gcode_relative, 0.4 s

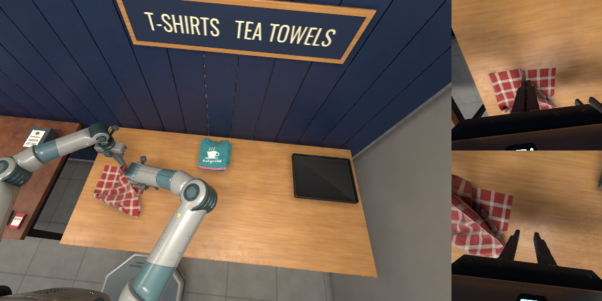R 585 -112 893, 7 4 -100, 0 -100 -4, 39. L 694 77 926, -9 0 -100, 1 -100 0, 2. Base. Camera 278 -496 1970, 47 2 -88, 10 -99 4

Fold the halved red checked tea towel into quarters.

T1 G91 G1 X41.9 Y24.7 Z-8.9
T2 G91 G1 X-7.2 Y62.2 Z20.1 A0.0 B-0.4 C0.0 S0.0
